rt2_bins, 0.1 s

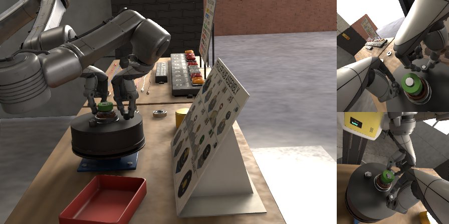R 650 6 142, 0 0 -100, -67 74 0, 8, tips 16 33 134, 17 67 135, 7 48 72, -11 45 64. L 563 55 142, 0 0 -100, -44 -90 0, 8, tips 16 -34 134, 17 -69 135, 7 -47 72, -11 -43 64. Base. Camera 789 -1104 487, -2 95 -30, 100 1 -4

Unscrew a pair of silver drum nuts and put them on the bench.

0 128 128 128 128 127 86 226 127 125 127 127 130 128 128 128 128 128 128 128 128 128 128 128 129 86 231 128 129 128 129 127 128 128 128 128 128 128 128 128 128 128
